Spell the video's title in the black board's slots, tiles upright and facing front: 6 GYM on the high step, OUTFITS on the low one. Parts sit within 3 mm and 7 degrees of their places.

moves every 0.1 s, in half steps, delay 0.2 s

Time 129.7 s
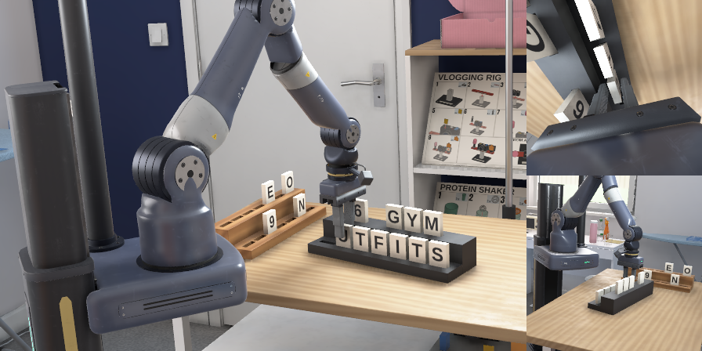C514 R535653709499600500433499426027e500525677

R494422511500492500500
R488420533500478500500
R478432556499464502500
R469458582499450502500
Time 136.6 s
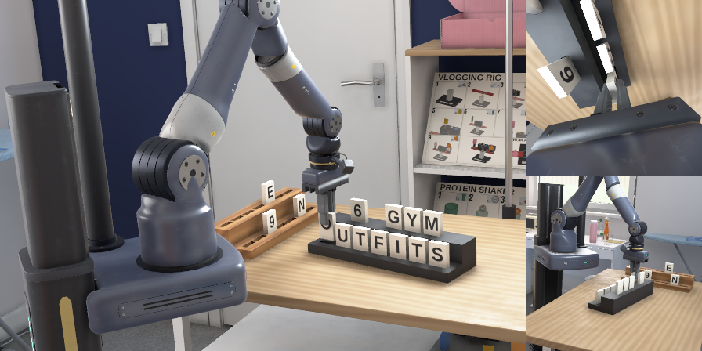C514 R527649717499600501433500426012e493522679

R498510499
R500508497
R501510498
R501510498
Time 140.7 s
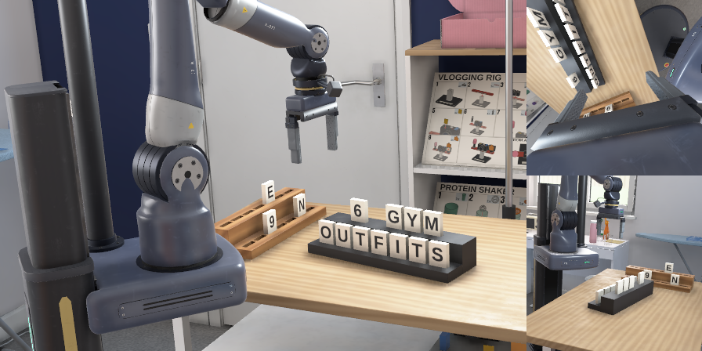C514 R520602686501600501433501426110e461501643

done
